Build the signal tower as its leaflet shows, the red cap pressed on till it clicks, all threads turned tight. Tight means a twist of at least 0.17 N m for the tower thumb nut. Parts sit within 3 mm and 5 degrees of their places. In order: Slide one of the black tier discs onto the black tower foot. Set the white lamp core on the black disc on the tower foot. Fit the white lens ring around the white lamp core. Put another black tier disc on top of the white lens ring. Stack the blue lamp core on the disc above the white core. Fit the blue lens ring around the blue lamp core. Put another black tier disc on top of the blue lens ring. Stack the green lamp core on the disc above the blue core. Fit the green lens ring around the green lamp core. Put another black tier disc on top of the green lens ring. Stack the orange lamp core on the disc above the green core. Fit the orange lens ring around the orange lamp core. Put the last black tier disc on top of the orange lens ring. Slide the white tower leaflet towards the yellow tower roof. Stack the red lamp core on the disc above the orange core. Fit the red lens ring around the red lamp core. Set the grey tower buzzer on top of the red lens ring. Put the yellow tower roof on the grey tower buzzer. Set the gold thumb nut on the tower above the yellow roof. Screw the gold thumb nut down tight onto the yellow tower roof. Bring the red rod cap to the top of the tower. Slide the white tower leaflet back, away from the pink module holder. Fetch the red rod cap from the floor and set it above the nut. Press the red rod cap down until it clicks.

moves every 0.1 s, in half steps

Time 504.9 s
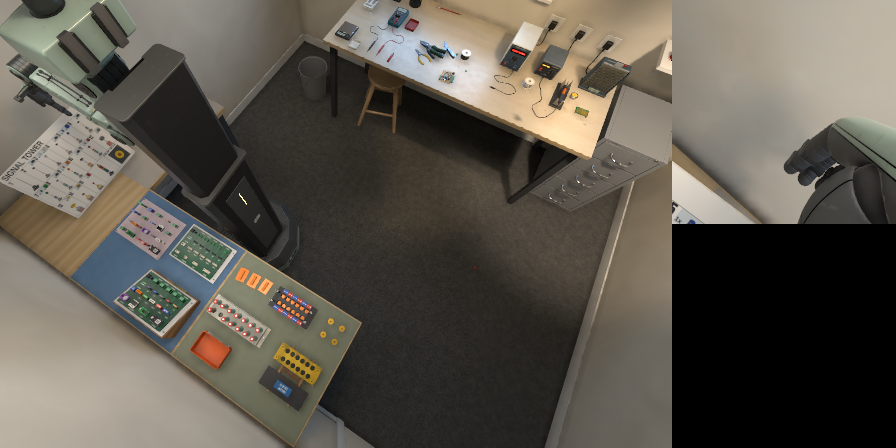C570 R199750474500600500409500542115t519488648i527625649m505625650r484626646e295736434

E497501
E480507
E451517
E417529
E387539
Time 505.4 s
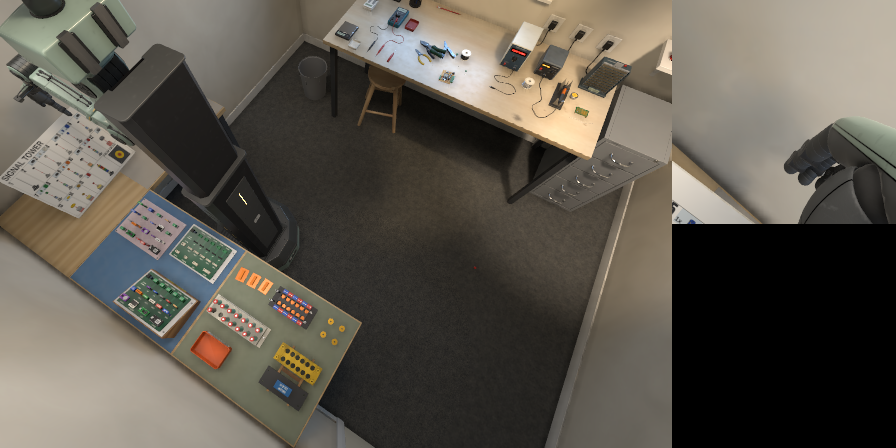C570 R199750474500600500409500542115t519487647i527625649m505625650r484626646e295736434

E366546
E355550
E357549
E371544
E396536
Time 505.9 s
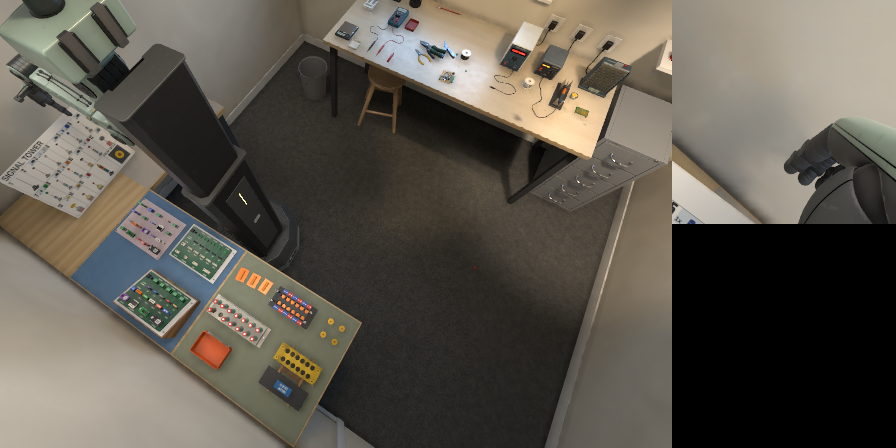C570 R199750474500600500409500542115t519487647i527625649m505625650r484626646e295736434

E429524
hold
hold
hold
hold
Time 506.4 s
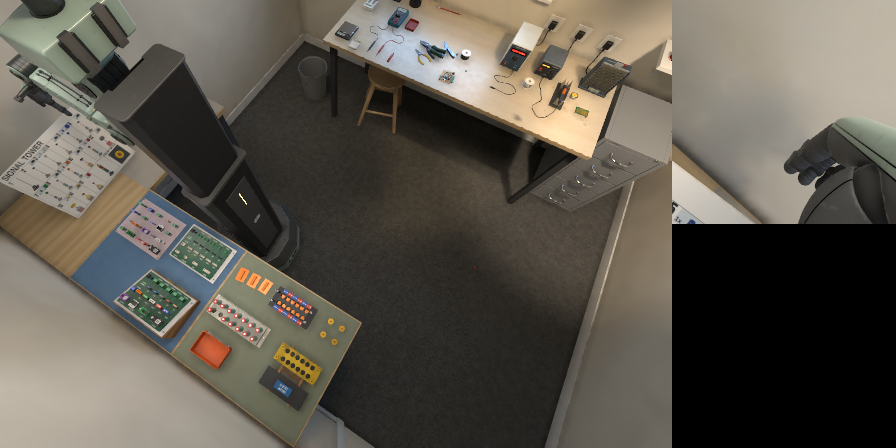C570 R199750474500600500409500542115t519487647i527625649m505625650r484626646e295736434

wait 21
E503498
E519483
E548456
E581427
E603406
